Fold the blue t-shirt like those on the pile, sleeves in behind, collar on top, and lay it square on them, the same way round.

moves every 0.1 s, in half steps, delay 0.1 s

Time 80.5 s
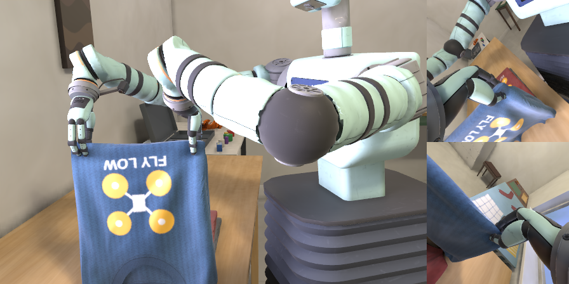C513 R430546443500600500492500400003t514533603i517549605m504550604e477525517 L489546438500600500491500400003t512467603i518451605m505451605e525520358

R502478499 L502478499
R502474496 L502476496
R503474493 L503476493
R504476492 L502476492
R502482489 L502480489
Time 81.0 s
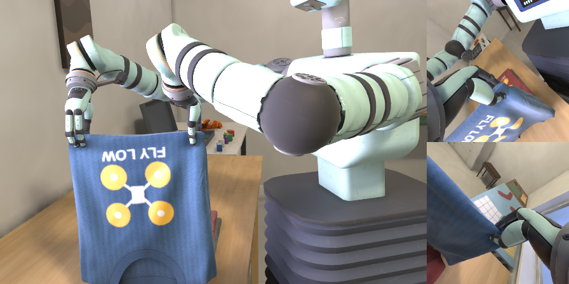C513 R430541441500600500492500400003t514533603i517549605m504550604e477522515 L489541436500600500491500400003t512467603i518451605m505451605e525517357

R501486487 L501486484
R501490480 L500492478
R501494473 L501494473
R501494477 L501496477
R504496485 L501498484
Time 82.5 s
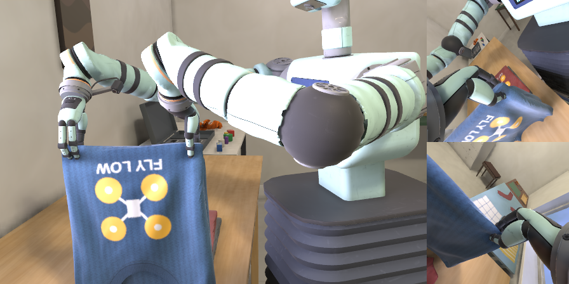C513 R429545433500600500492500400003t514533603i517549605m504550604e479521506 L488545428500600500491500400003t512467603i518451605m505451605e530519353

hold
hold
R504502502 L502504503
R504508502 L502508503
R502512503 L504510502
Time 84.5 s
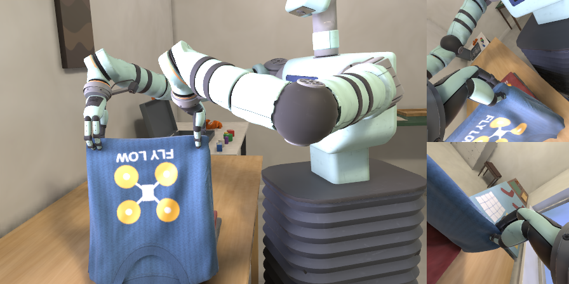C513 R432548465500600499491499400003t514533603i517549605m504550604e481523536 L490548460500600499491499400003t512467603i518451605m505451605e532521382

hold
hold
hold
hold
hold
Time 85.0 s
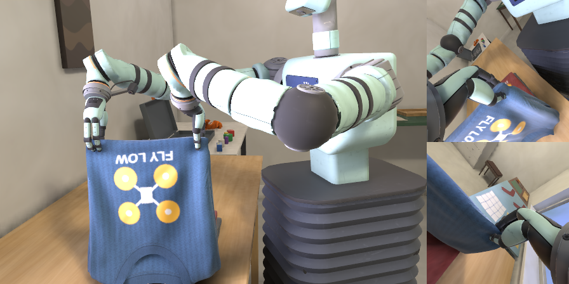C513 R432549462500600500492500400003t514533603i517549605m504550604e481523537 L490548458500600500491500400003t512467603i518451605m505451605e533521383

hold
hold
hold
hold
hold
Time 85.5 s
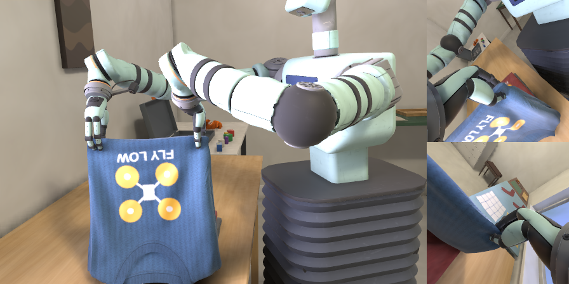C513 R432549463500600500492500400003t514533603i517549605m504550604e481523537 L490548458500600500491500400003t512467603i518451605m505451605e533521383

hold
hold
hold
hold
hold
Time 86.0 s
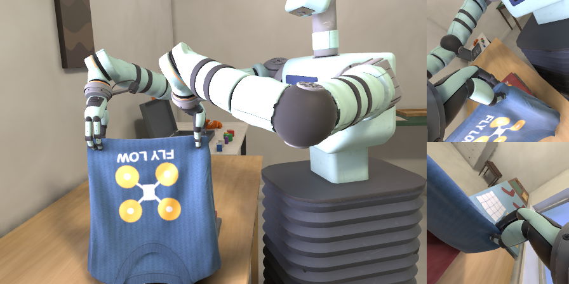C513 R432548463500600500492500400003t514533603i517549605m504550604e481523537 L490548458500600500491500400003t512467603i518451605m505451605e533521383

hold
hold
R504502509 L504502509
R505506518 L504506517
R505508521 L504508519498500501500
R503510522497500499500 L503510522
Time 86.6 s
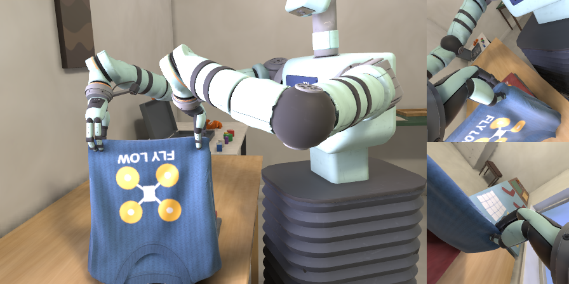C513 R432550465500600500491500400003t514533603i517549605m504550604e481525539 L490549460500600500491500400003t512467603i518451605m505451605e532522384

R504512524 L504512524498500501500
R505512525 L505514525
R505516528497500499500 L504516527498500501500
R505518528 L504518527497500499500
R506518530 L506518530497500499500
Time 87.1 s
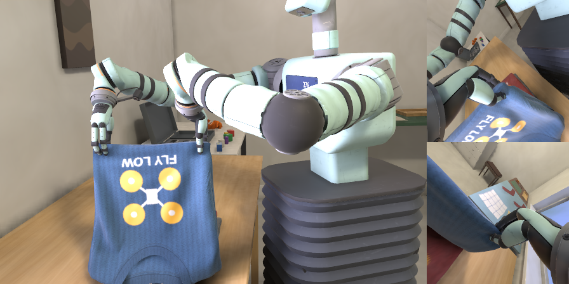C513 R433554471500600498491498400003t514533603i517549605m504550604e480530547 L491554466500600499491498400003t512467603i518451605m505451605e529524387

R504520531497500499500 L504518531
R504522531 L504522531497500502500
R504524531497500499500 L504524531t505469482
R506524533 L504526531497500499500
R506526533496500501500 L504528531496500501500
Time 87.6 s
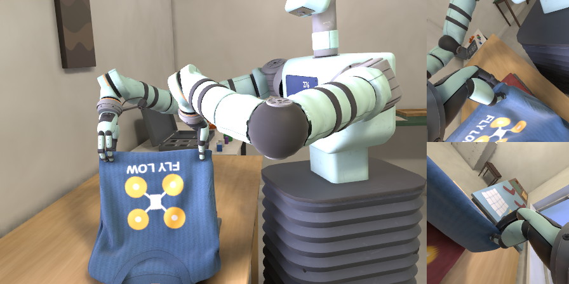C513 R434561479500600496491496400003t514533603i517549605m504550604e481537556 L492561474499600496491496400003t512467603i518451605m505451605e524528392

R504530531 L504528531
R504530534497500499500 L506530533496498501500
R506532533496498501500m500489495 L506532533
R506534533496498501500 L506532533497500502500
R504534531497500499500i499478489 L506532533497500502500
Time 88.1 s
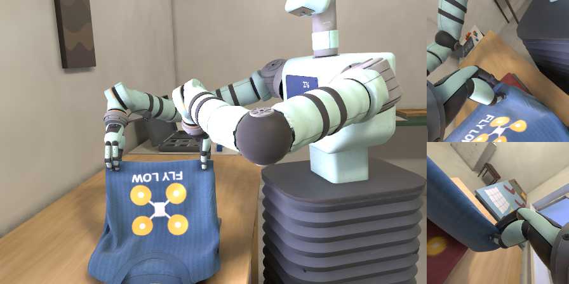C513 R434571489499600492492492401003t514533603i517549605m503550604e485547566 L492571483500600492492492401003t512467603i518452605m505451605e519534400

R503534532496500501500 L504534531496500501500
R504534534496500501500 L504534531496500501500
R506534533494500499500 L506534533496500501500
R506534533 L506534533496500501500
R506534533497500499500 L506534533497500502500
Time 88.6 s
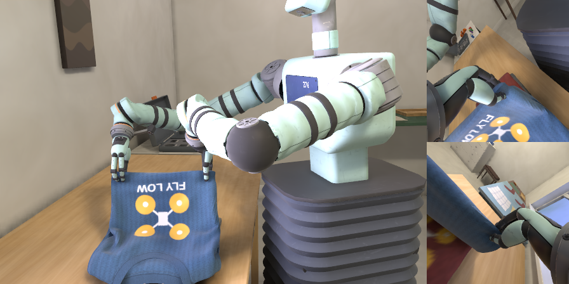C513 R435580497499599488492488401003t514533603i517549605m503550604e489553572 L493580491500599488492488401003t512467603i518452605m505451605e516538407

R504534531496500501500 L506534533497500502500
R504532531496500501500 L504532531496500501500
R504534531496500501500 L504534531496500501500
R506534530 L504534531497500502500
R506532530497500499500t504530483 L505534528497500502500
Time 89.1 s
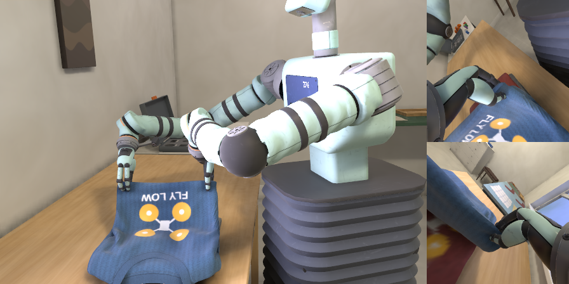C513 R436591505499599483492483402003t514534603i517549605m503550604e494559578 L494591500499599484492484402003t512467603i518452605m505451605e513543416

R503532529496500501500 L505532528496500501500
R505532528 L505530528496500501500
R505530528496502501500 L505528528497500502500
R504528527 L507528527497500502500
R504528527498500501500 L505528525
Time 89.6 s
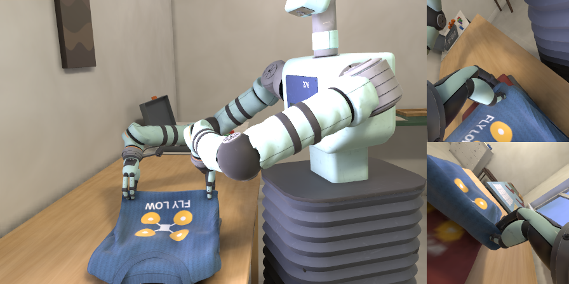C513 R437601514498598479491479403003t514534603i517549605m503550604e500565583 L495601509499598479492479403003t512467603i518452605m505451605e512549428

R504526527497500499500 L504526524498500501500
R504522524496500501500 L503524525497500502500
R504520524 L504520527
R504518524498500501500 L505518525498500501500
R506518523 L506518523497500499500
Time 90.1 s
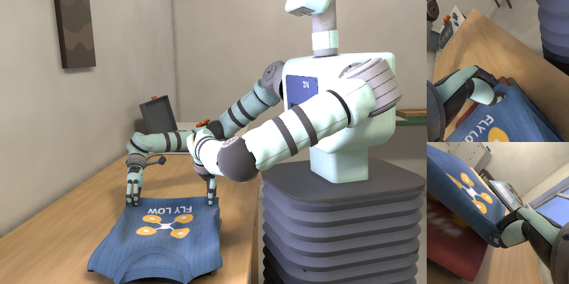C513 R437608521498597477492477403003t514534603i517549605m503550604e503568584 L495608516498597477492477403003t512467603i518452605m505451605e513552435

R505516521498500501500 L504516519
R504514519 L503512518498500501500
R504512519499500498500 L504512517
R504510517499500498500 L504510517
R504508512498500501500 L505508514498500501500
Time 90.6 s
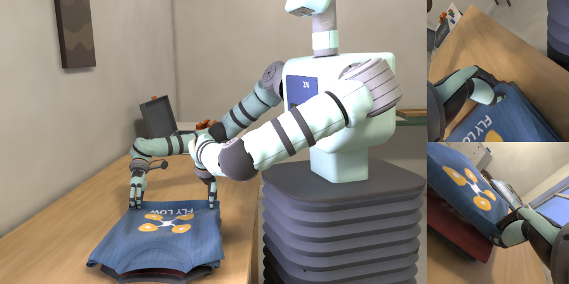C513 R438613527498597475492475404003t514534603i517549605m503550605e505569586 L496613522498597475492475404003t512467603i518452605m505451605e514554442

R503504508 L503504508i499522489
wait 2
Li499523489
hold
R501498502 L503500501
R501498504 L502500503t505468482m499512494
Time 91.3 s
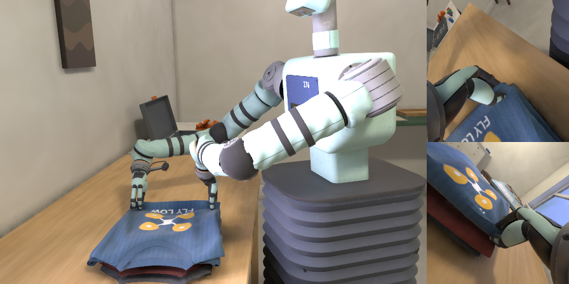C513 R438615529498597474492474404004t514534603i517549605m503550604e506570586 L496615524498596474492474404003t513467603i518452605m505451605e514554445

R503498508 L503498508i498523488
R502498510 L504498509
R504500512 L502500510
R502500510 L502500510
R503500508 L503500508
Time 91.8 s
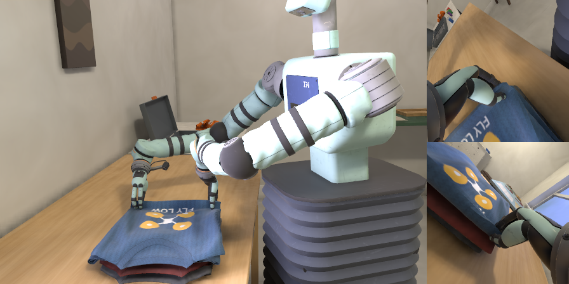C513 R438615531498596474492474404004t514533603i517549605m503550604e507570587 L496615526498596474492474404004t512467604i518452605m502451605e514554447

L502500503
hold
hold
R502498503t503528485i499479491m501489496 L502498503t505468482
R503498505t503524488i499482492m501491496 L503498505t503478490i499515493m502508496
R503498505t502518492i499486494m501493497 L503498505t501495498i499504498m501502499
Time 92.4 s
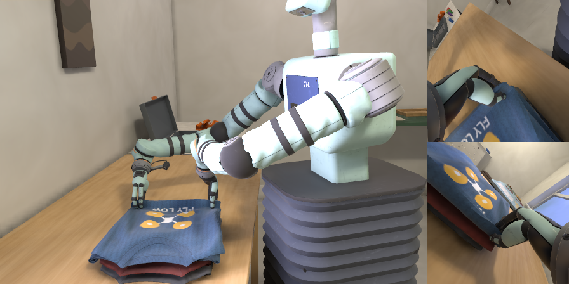C513 R438615532498596474492474404004t513533603i517550605m503550605e507570588 L496615527498596474492474404004t512467604i518452605m502451605e514554448

R503498505t500505498i500495498m501498499 L503498505t500504501i499498500m501499500
R503498505t499493501i500504500m501504500 L503498505t500508501i498494500m500495500
R503498505t499494501i501502500m500502500 L502498503t500505501i499497500m500498500
R502496503t499489500i500507500m500507500 L502496503t501509500i499492499m500493499
R502496503t499494500i500503500m500503500 L502496503t501505500i500498500m500499500
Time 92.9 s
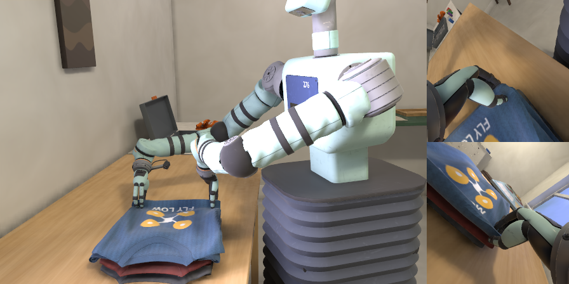C513 R438615534498597474492474404012t513528604i518552605m503553605e507570589 L496615529498596474492474404014t512474605i518447605m503447606e514554449

R502496503t500490500i500509500m500508500 L502496503t501510499i500494500m500494500
R502496503t500498500i500503500m500505500 L502496503t500504499i500499500m500498500
R502494503t500495500i500506500m500508500 L502496503t500505500i500494500m500493500
R503494505t500499500i500501500m500502500 L503496505t500501500i500497500m500497500
R504490509t500496500i500504500m500503500 L504490509t500503500i500495500m500495500e494486512
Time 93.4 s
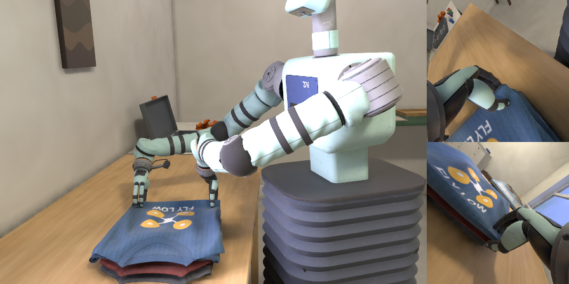C513 R438615535498597474492474404030t512519604i518561605m503562605e508569590 L496615530498597474492474404030t513483604i517441605m503440605e514554451

R503484515i500502500m500501500 L505486514t500501500e490476514
R503482515t500496500i500503500m500502500 L503484515t500503500i500497500m500497500e491478516
R503482515i500502500 L503482515i500497500m500498500e493480517
R504482517i500502500m500502500 L503482515m500498500e493480517
R505480514t501498500i500502500 L503480515503500501500t500502500i500498500m500498500e493478515
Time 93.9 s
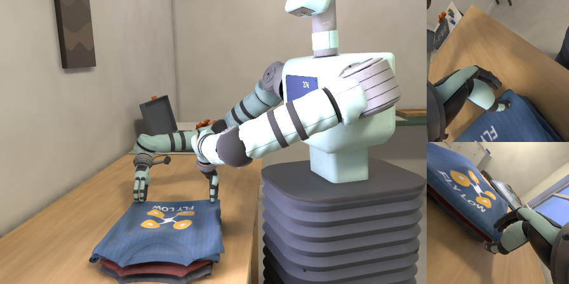C513 R439612539498597474492474404037t512515604i518564605m503564605e508568593 L497612534498597474492474404037t513485604i517436605m503436605e512549454

R505470507507500500500 L503468508507500500500e489472495
R503456498514500500500t500498500i500502500m500501500 L502456496514500500500t500502500i500498500m500498500e485468474
R503450493518500497500t500499500 L503450493518500497500i500499500m500499500e486476466
R502448492518500497500t500499500m500501500 L503450493518500497500i500499500m500499500
R501448494516500499500t500499500m500501500 L503450493516500499500i500499500
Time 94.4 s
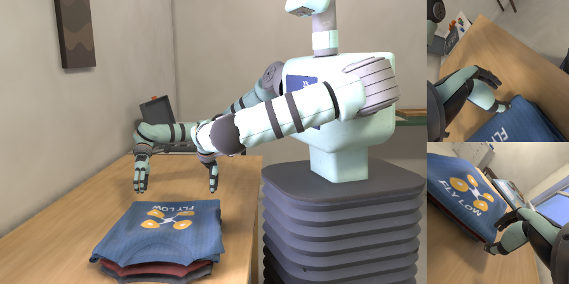C513 R439603541498599483492483402041t513513604i518566605m503566605e507563597 L497603536499598483492483402041t512487604i518434605m503434605e509541451

R502448496516500499500i500501500m500502500 L501450494516500499500t500501500m500499500
R502450496516500499500t500499500m500501500 L501452494516500499500i500499500
R501454494516500499500t500499500 L503454493516500499500
R502468496 L504470495512500499500
hold
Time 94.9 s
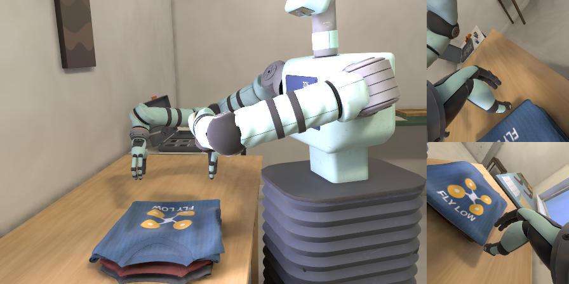C513 R439589540500600500491500400043t513512604i518567605m503567605e501553599 L497589535500600499492499400043t512488604i518433605m503433605e508540441

hold
hold
hold
R502496496
R503496493 L502496496
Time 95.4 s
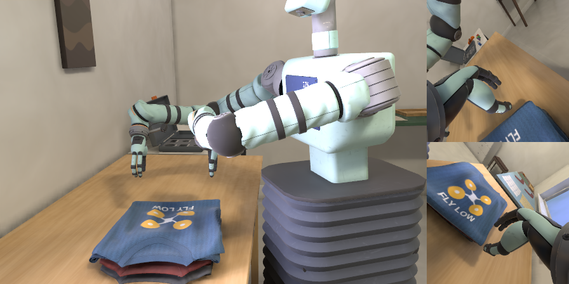C513 R439589541500600500491500400043t513511604i518567605m503567605e501553599 L497589535500600500492500400043t512488604i518433605m503433605e508540441

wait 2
L502498499
hold
Rt500499500i500501500m500501500 L502496496t500501500i500499500m500499500
R504492499500502500500 L502490489500498500500
R508486502500506500500 L502482482500494500500t500502500i500498500m500498500
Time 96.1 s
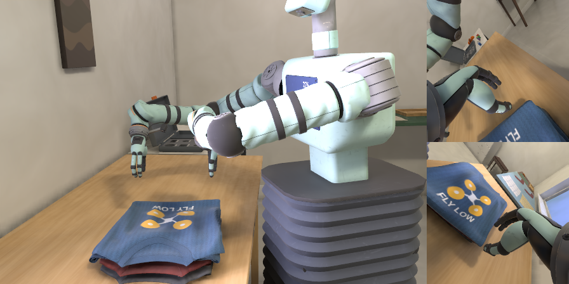C513 R439589540500600499491499400044t513511604i518567605m503568605e501553599 L497589535500600500492500400043t512488604i518433605m503433605e508540440

R512482504500508500500t500499500i500501500m500501500 L501476477500492500500
R513480505500508500500t500498500i500502500m500502500 L501472473500490500500t500503500i500498500m500498500
R512478506500510500500 L500470468500488500500i500498500
R515476507500512500500t500498500i500502500m500502500 L499468464500488500500i500498500m500498500
R516476506502512499500 L500466461500486500500t500502500i500498500m500498500
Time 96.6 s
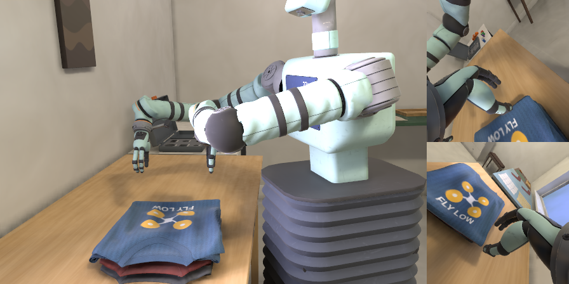C513 R441585541500600499484499401047t512509604i518569605m503570605e503551603 L496583528500600500500500400048t512491604i518430605m503430605e507535433

R517474507500514500500t500497500i500502500m500502500 L499464460500484500500i500498500m500498500
R518474509500516500500t500498500 L499466457499484498500t500503500i500497500m500497500
R521474510500516500500t500497500i500502500m500502500 L500466454499482498500i500498500m500498500
R521472510500518500500i500502500m500502500 L497468451500480500500t501504500i500497500m500497500
R521474510500518500500t500498500i500503500m500502500 L498470448500478500500t501502500
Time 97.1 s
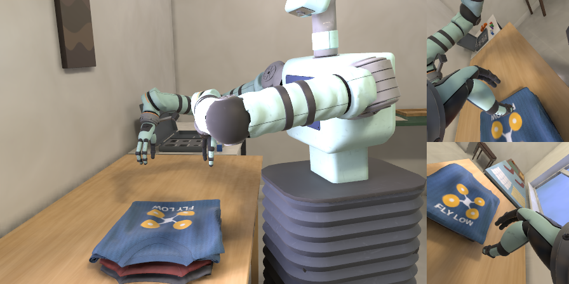C513 R445579544500600500470500405052t512507604i518572605m503572605e507547610 L495574517500600500516500401054t512494604i518427605m503427605e508528421

R524476510500518500500t500497500m500503500 L498476445500478500500t500504500i500497500m500496500
R524474510500520500500i500502500 L499480442499476498500t500502500m500498500
R527476511499522498500t500497500i500503500m500503500 L498482441499474498500t500504500i500496500m500496500
R528478512499522498500 L498482441500474500500t500502500i500498500m500499500
R528480512500522500500t500497500i500503500m500503500 L500484440500472500500t500504500i500496500m500496500
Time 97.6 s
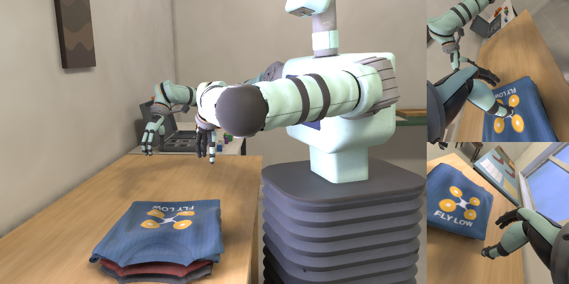C513 R452572547500600500452500412059t512504604i518575605m503575605e514541617 L494568502500600500538500407062t513498604i518423605m503423605e513522407

R528480512500522500500 L500486440499472498500t500502500i500498500m500498500
R528480512500524500500t500496500i500503500m500504500e523480518 L498486438497470499500t500504500i500496500m500496500
R528482512502524499500 L498486438498470501500t500502500i500498500m500498500
R531482513502524499500t500496500i500504500m500504500 L500488437500470500500t500503500i500497500m500496500
R531482513500524500500 L500490437500468500500m500498500
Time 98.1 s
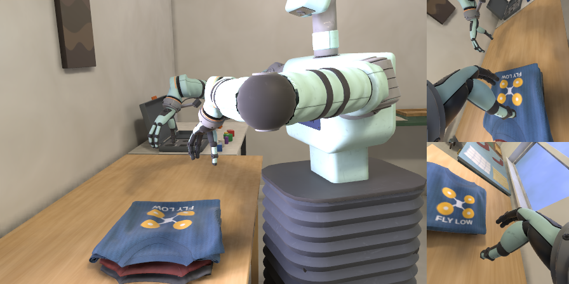C513 R459567551500600500432500427068t512499604i518579605m503580605e522532625 L492564483500600500564500423072t513503604i518418605m503419605e524516391

R530484511500524500500t500497500i500504500m501503500 L498490438500468500500t500503500i500497500m500497500
R530486511500524500500 L500490440499468498500
R530486511500524500500t500497500i499503500m500503500 L500490440497468499500t500503500i500498500m500497500
R530486511499524498500m500503500 L501492441498470501500i500499500
R530488511501524497500t501497500i500502500m500503500 L500494444500472500500t500502500i500498500m500497500
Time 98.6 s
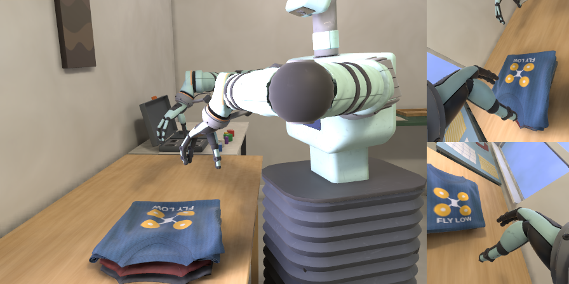C513 R467564554499600500418499443076t512495604i518584605m504583605e528524628 L491562468500600500583500444079t512506604i518415605m503416605e532513383

R530490511502522499500i500502499m500503500 L500494447500472500500t500502500
R527490511500520500500t500498499e517476503 L499494450500472500500i500498500m500498500
R524492510500518500500t500498499i500502499m500503500 L501496453497474499500t500502500m500498500
R522492511500518500500 L502496457497476499500
R521494510502516499500i500504499 L501496463500478500500
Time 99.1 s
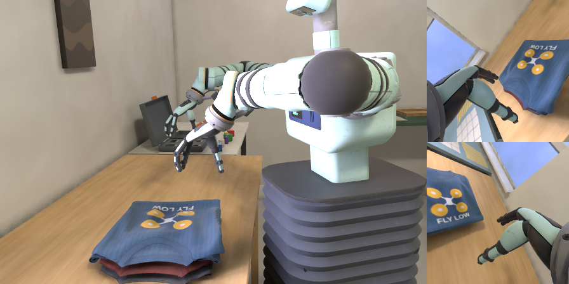C513 R474562557500600500407500463081t513492604i518585606m504588605e535515631 L491561452500600500596500471081t512509604i518413605m503412606e543509376

R519494506502514499500t500498500i500505499m500501500 L501498466500482500500t500501500i500498500m501499500
R516494506500512500500m500501500 L500498471500484500500
L501496484
R506496501500502500500
L503498501498500501500
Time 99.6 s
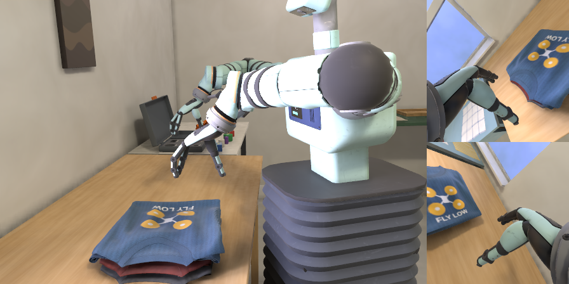C513 R478561559500600500404500473081t513489603i518587605m503589605e536514631 L490561445500600501599500484081t512511603i518412605m504411606e547508375

hold
hold
hold
R503498501
B501503500
B505512500
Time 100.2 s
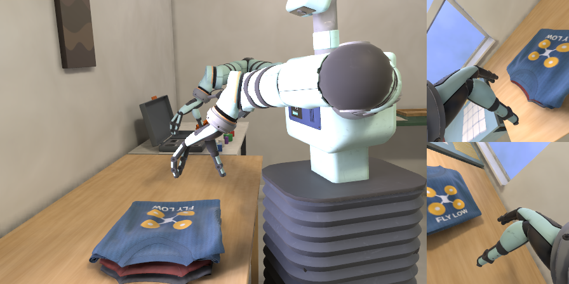C513 R478561559500600500404500473081t513489603i518587605m503589605e536513630 L491561445500600500599500484081t512511603i518413605m504411606e547508374

B510524500
B514535500
B518545500
B520552500
B522555500
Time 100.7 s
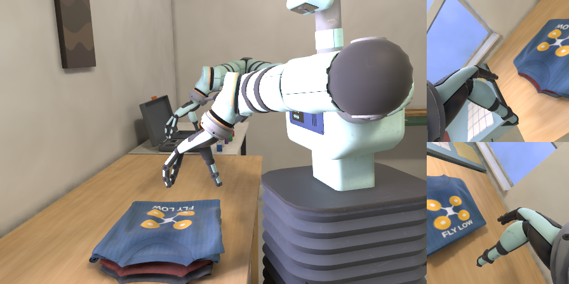C513 R475561540500600500404500473081t513489603i518587605m503589605e533512615 L487561426500600500599500484081t512511603i518413605m504411606e545508358

B522555500
B521552500
B518546499
B515537500
B510526500
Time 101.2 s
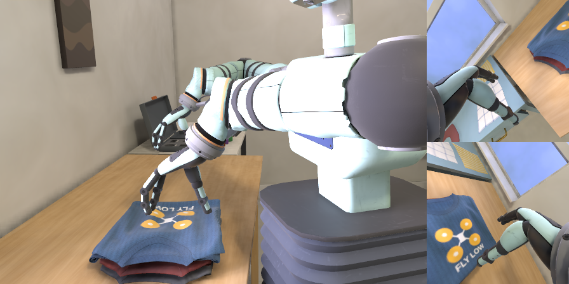C513 R470561509500600500404500473081t513489603i518587605m503589605e529514584 L483562396500600500599500483081t512511603i518413605m504411606e539508328

B505514500
hold
hold
hold
hold
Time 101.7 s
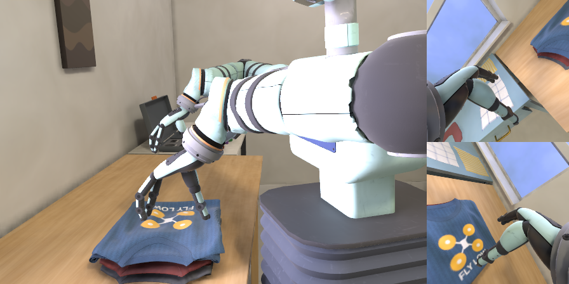C513 R469562505500600499404500473081t513489603i518587605m503589605e528514577 L482561392500600500599500483081t512511603i518413605m504411606e538508320

hold
hold
hold
hold
R501498502t500502501i500499500m500498500 L503496505t500499501i500499500
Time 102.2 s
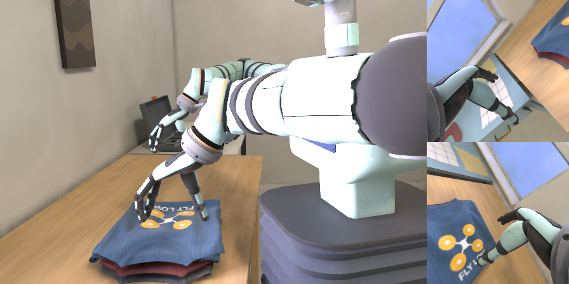C513 R469561504500600500404500473081t513489603i518587605m503589605e528513577 L482561391500600500599500484081t512511603i518413605m504411606e538508320

R491500497500494500500t500501500i500501499m500499500 L509498516500506500500
R479500490500488500500m500499500 L515500529500514500500m500501500
R470502484500486500500t500501500i500503499 L516500537500518500500
R466504482500484500500t500502501i500502499m500499500 L518500544500520500500t500499501i500501501m500502500
R463506482500482500500 L522502550500522500500
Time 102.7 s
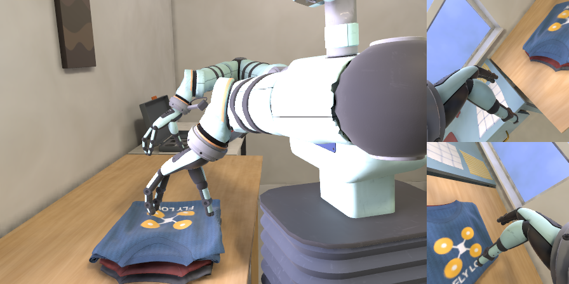C513 R464562502501600500406500465081t513490603i517585606m504588605e524513575 L485562398500600500596500473081t512509603i518412605m504412606e535509322

R462508480498480501500t500502501i500501500m500498500 L526504555500524500500t500498501i500502501m500502500
R458510478499478503500t500504501i500501500 L527504557500526500500
R455510477499478503500t500502500m500498500 L525506558502526499500t500498501i500501500m500502500
R456512475500478500500t500504501i500499500m500498500 L527510559502528499500t500497501m500501500
R453516474500476500500t500508501i500495501m500496500 L528514561501530502500t500491502i500505501m500503500
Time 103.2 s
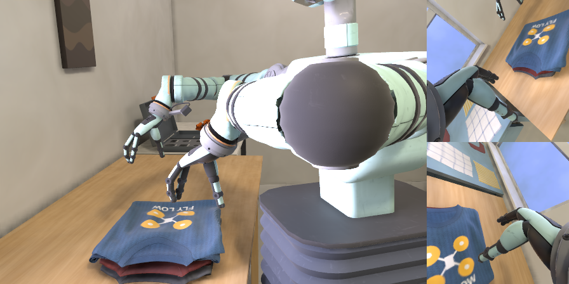C513 R450566496501600500417501445078t513495605i517585606m504586605e511529569 L492564415500600499586500449080t512507604i518415606m504414606e523513330

R453518474499476503500t499500500i501500500m500499500 L529516563501530502500t500498500i500501500m499500500
R453520474499476503500t500505500i501500500m500498500 L529518563502530499500t500493501i500505501m500503500
R454522476498476501500t500497499i500501499 L529520563502530499500t500503499i500500499m500502500
R454524476499476503500t500501500i500499500m500498500 L528522561500530500500t500498500i500502500
R455526477501478502500t500509501i499494501m500495500 L527524559500530500500t500491501i500506501m500504500
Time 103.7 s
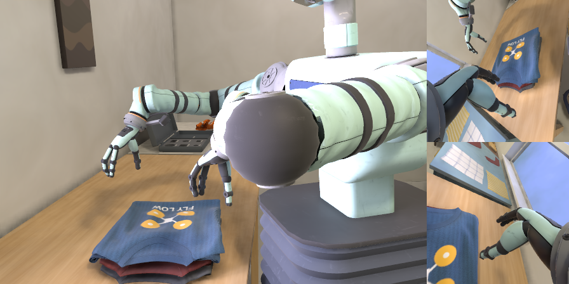C513 R437572490501600500431500428071t513499605i518582606m504583605e502538562 L499570431500600499569500428071t512502605i518419606m504417605e514520339

R457528476501478502500t500500499i500498499m500498500 L525528558502530499500t500501500i500499500m499500500
R460530477499478503500t500503500i500499500 L526530555502530499500t500497500i500503500m500502500
R462530477499478503500t500495499i500503499m500499500 L524532552501530502500t500505499i500497499
R466532479501480502500i500501499m500499500 L523534547501530502500t500501500i500499500
R469534480500480500500t500498499i500499499 L521536544502528499500t501492501i500505501m500505500
